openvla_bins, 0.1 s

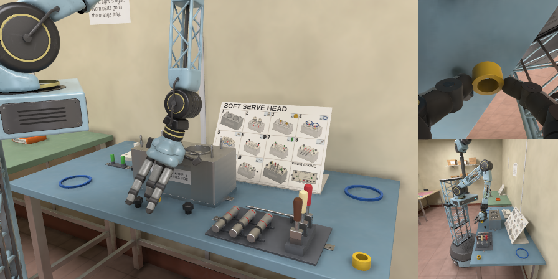R -163 156 1025, -33 92 22, -20 16 -97, 32, tips 0 -29 175, 30 106 171, 0 26 178, -30 104 173. Base. Camera 486, -3 -96 -26

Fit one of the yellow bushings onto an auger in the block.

127 111 126 128 121 126 27 128 129 127 128 128 128 128 126 126 128 129 127 128 128 128
